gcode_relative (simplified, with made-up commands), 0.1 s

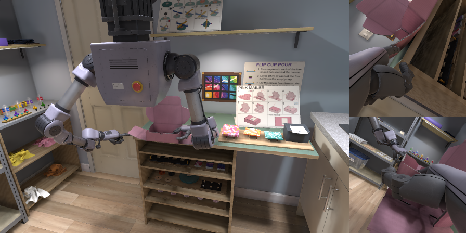R 323 -99 818, -14 45 -88, 2 89 46, 24, tips 75 65 86, 27 117 119, 5 91 125, -14 88 122, -40 103 103. L 259 301 786, 53 -11 -84, -57 69 -45, 2, tips 33 -77 90, 30 -143 97, 5 -44 74, -11 -40 66, -27 -37 60. Base. Camera -846 -445 1448, 89 29 -36, 29 -96 -4

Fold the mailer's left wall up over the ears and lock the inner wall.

T1 G91 G1 X0.0 Y0.0 Z0.0 A0.0 B0.0 C0.0 S8.7
T2 G91 G1 X7.8 Y-1.0 Z7.4 A0.0 B0.8 C-3.6 S1.8
